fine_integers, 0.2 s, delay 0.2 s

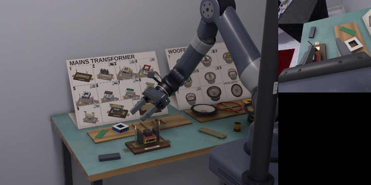R 472 278 110, -8 83 -55, 99 11 2, 65. Base. Camera -784 857 689, 86 -40 -33, -42 -91 0
47248,27787,10987,-15173,-17110,-8297,6480,0,0,0

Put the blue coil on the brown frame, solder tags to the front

55200,29266,9620,-13837,-17827,-7586,6331,5,-4,-6
